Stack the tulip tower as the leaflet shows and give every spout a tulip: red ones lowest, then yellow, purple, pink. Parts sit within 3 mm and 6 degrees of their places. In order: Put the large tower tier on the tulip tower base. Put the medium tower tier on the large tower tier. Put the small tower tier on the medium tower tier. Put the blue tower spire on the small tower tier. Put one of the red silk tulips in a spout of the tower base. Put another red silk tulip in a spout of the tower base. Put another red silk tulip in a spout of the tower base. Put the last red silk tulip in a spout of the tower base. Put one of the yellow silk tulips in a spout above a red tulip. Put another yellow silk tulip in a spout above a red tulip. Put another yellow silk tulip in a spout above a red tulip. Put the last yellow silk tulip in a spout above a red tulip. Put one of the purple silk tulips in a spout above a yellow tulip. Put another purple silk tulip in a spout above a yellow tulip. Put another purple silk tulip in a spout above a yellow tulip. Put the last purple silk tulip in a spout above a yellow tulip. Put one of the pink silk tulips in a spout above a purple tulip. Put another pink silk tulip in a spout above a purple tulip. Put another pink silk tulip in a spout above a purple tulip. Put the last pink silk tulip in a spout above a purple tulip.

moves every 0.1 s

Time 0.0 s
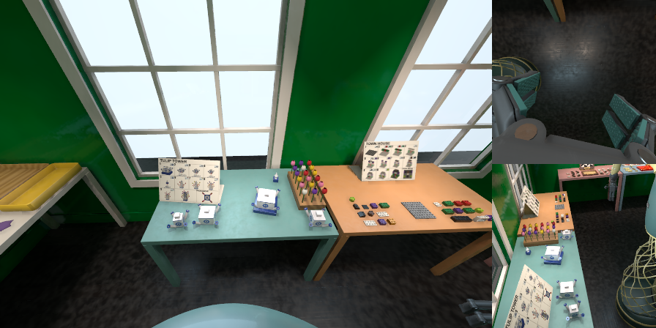C538 R678669278499600499596501473112e647496258

R499499500
hold
Re504501491
Re508501484
Re508502483
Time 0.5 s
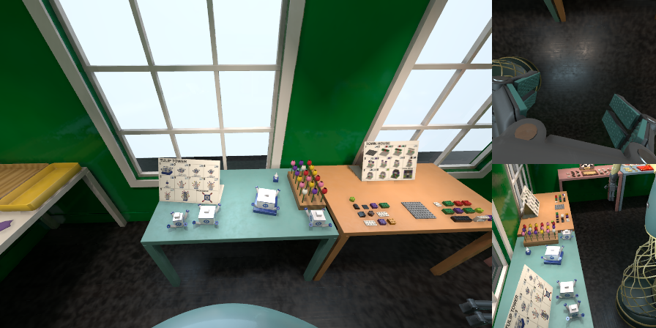C538 R678668278499600499596501474112e649496255

Re507502484
R499500501e507503484
Re508503483
Re508503482
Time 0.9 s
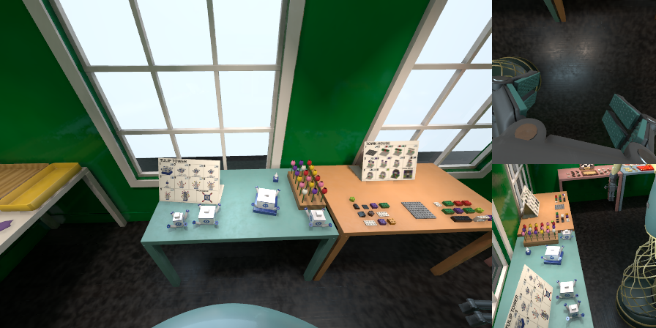C538 R678668278499600499596500474112e652497248

R498495501500500500460
R494486503500500500460e495491488
R484477509500500500460e486482494
R469472516
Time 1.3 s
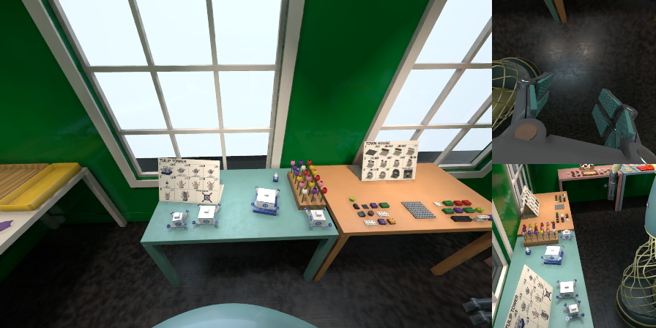C538 R675663280499600499596501474074e649493243

R456472524
R448478529
R444485531
R442490532
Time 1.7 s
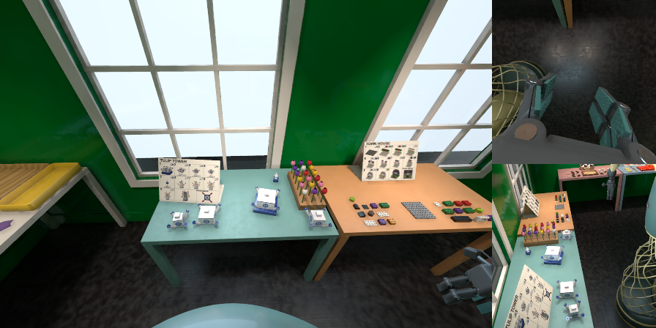C538 R656654291500600499596500473070e635483255

R443496532
R443500532
R443502533501501501500
R442504534
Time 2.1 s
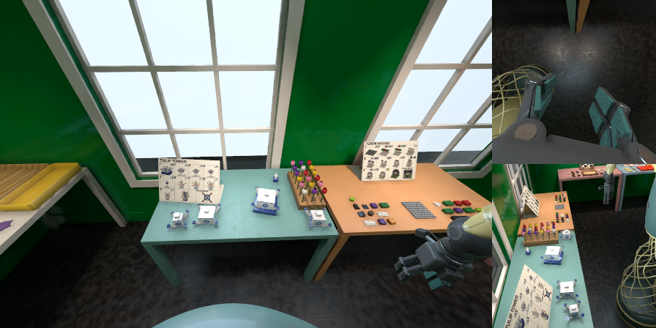C538 R631653305500600499596499473070e617479275

R442507532
R443509532
R444510533
R444511533
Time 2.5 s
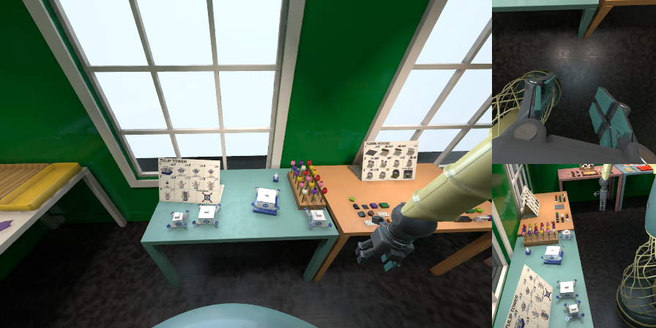C538 R607656318501600499596499473070e599481293

R442512533
R442512533
R443511533
R443510533501501501500
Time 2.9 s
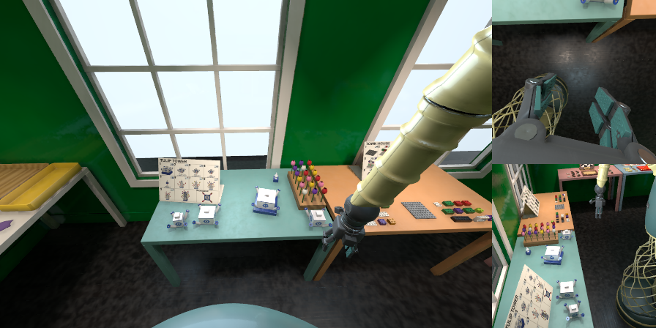C538 R583662332501600499596499473070e579486307

R444509532e463511520
R444507532e467511517
R450504529e470509512
R458502524
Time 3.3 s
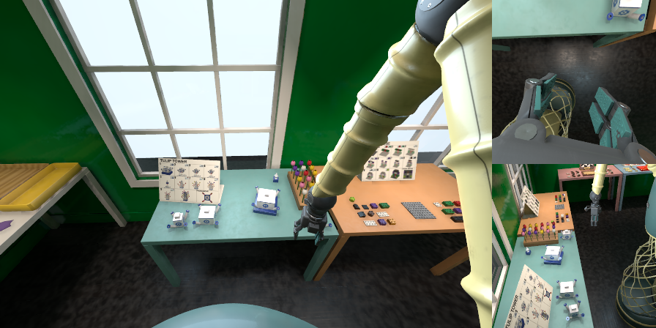C538 R562665344501600499596499472070e562491314

R468500519
R478499514
R486500508
R494500504
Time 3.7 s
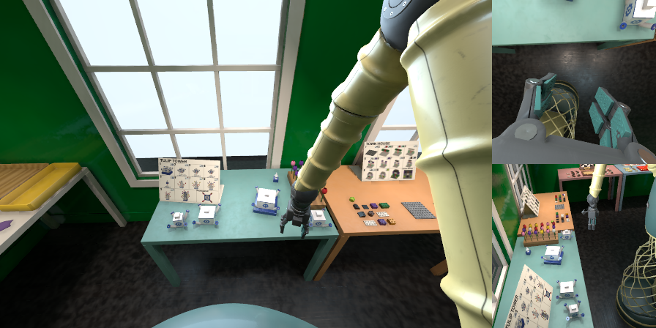C538 R549665351500600500596500472070e555492316

hold
hold
hold
B500500502
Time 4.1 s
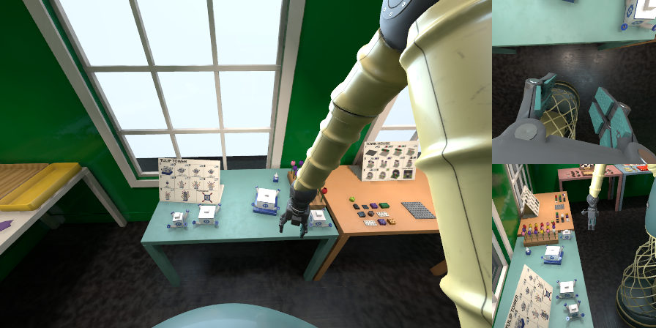C538 R549665352500600500596500472070e555492316

B500500510
B500500523
B500500536
R498500501 B500500548
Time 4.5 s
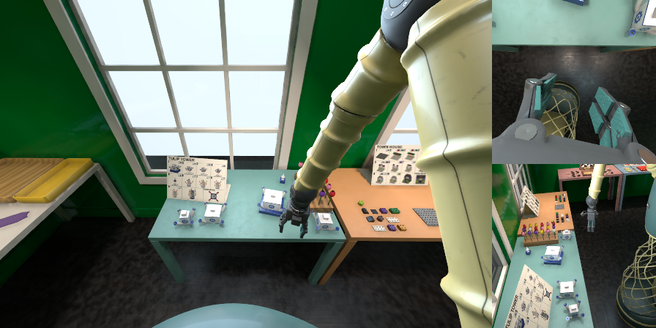C538 R549665352500600500596500472070e555492316

R498500501 B500500558
B500500566
R499500500 B500500572
B500500576
